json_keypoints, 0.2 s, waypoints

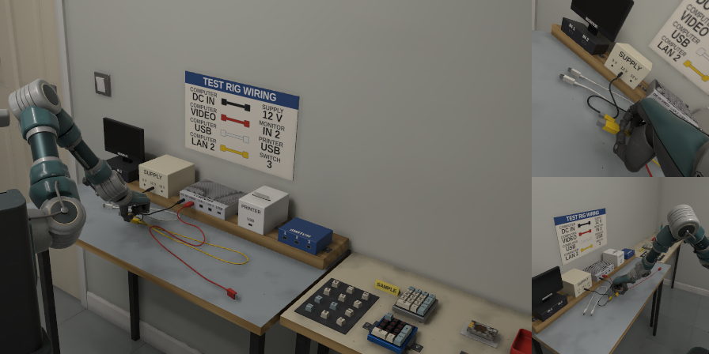R 418 -491 36, 14 -10 -99, 47 -87 15, 0, tips 17 39 105, 19 52 107, 6 43 68, -10 40 61, -21 40 55. Base. Camera -1132 157 903, 73 -55 -39, -58 -81 5
{"arm": {"points": [400.8, -478.7, 154.2, 412.8, -482.0, 34.4, 422.2, -499.4, 37.5], "thumb": [16.9, 39.5, 104.9], "index": [19.3, 52.4, 106.8], "middle": [6.4, 43.4, 68.3], "ring": [-9.7, 40.0, 60.8], "little": [-21.0, 39.9, 54.9]}, "base": [0.0, 0.0, 0.000]}

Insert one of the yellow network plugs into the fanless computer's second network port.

{"arm": {"points": [400.7, -478.4, 211.2, 412.1, -481.0, 91.3, 421.7, -498.9, 94.4], "thumb": [22.4, 66.1, 83.4], "index": [25.7, 25.6, 83.6], "middle": [6.4, 43.4, 65.8], "ring": [-9.7, 40.6, 58.1], "little": [-20.9, 40.0, 53.6]}, "base": [0.6, -0.1, 0.000]}
